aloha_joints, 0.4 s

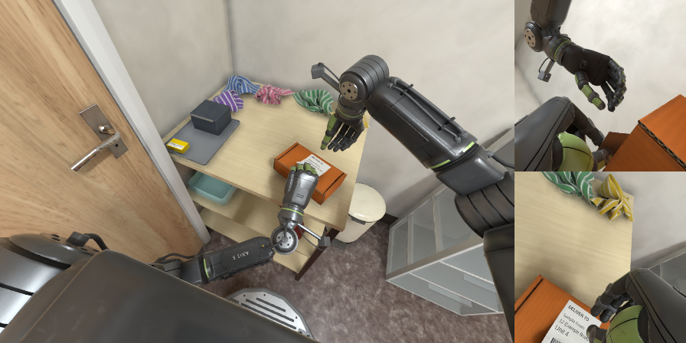R joints 78 13 -67 78 55 -99 84, 555 -16 939, -24 23 -94, 87 -39 -31, 10, tips 15 35 124, 21 59 125, 4 59 125, -13 59 122, -27 62 109. L joints 8 9 -52 101 -92 -52 79, 498 18 875, 94 14 -33, -35 18 -92, 0, tips 15 -41 124, 17 -53 125, 6 -44 66, -10 -42 59, -21 -41 53. Torso joints 373. Base. Camera 94 26 1336, 59 22 -78, 35 -94 0
[0.147, 0.166, -0.901, 1.767, -1.611, -0.912, 1.377, 0.00, 0.015, -0.041, 0.124, 0.017, -0.053, 0.125, 0.006, -0.044, 0.066, -0.010, -0.042, 0.059, -0.021, -0.041, 0.053, 1.370, 0.219, -1.178, 1.364, 0.968, -1.735, 1.468, 0.10, 0.015, 0.035, 0.124, 0.021, 0.059, 0.125, 0.004, 0.059, 0.125, -0.013, 0.059, 0.122, -0.027, 0.062, 0.109, 0.373, 0.000, 0.000, 0.000]

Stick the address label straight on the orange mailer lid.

[0.144, 0.167, -0.896, 1.783, -1.601, -0.908, 1.360, 0.01, 0.016, -0.045, 0.123, 0.018, -0.047, 0.124, 0.006, -0.045, 0.065, -0.010, -0.042, 0.058, -0.021, -0.040, 0.053, 1.369, 0.218, -1.178, 1.364, 0.967, -1.735, 1.469, 0.10, 0.015, 0.034, 0.124, 0.021, 0.060, 0.125, 0.004, 0.060, 0.125, -0.013, 0.059, 0.122, -0.027, 0.062, 0.109, 0.373, 0.000, 0.000, 0.000]
